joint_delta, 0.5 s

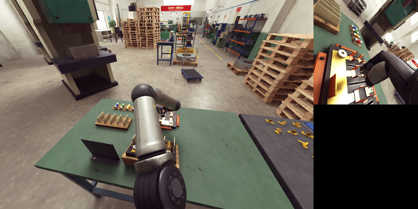R joints 135 54 -83 90 114 -68 -120, 163 -668 914, 23 -10 -97, 74 -63 24, 0, tips 18 37 67, 15 39 104, 5 36 63, -8 34 56. Torso joints 771. Base. Head -80 38. Camera 65 -89 1457, 14 -78 -62, -98 -17 0

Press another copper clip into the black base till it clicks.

R486576524361472535558500t500500500i500500500m500500500r500500500 B500500500
